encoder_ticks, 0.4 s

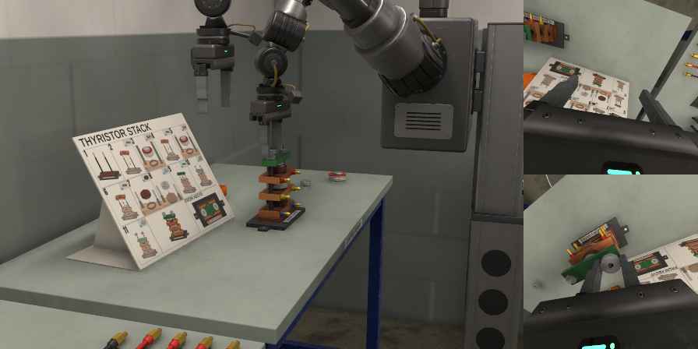R joints 126 -12 -122 105 -44 24 -136, 415 47 191, 0 0 -100, 28 96 0, 32. L joints 143 39 -129 118 -71 34 161, 449 312 328, 0 0 -100, 0 100 0, 110. Torso joints 747. Base. Camera -77 1574 487, 31 -92 -22, -95 -32 0
3476,1910,665,3248,1552,2321,503,32,3678,2493,580,3389,1246,2433,3875,110,747,0,0,2048

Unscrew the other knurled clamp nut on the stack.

3502,1896,630,3251,1606,2331,108,47,3677,2492,580,3388,1246,2433,3875,110,747,0,0,2048
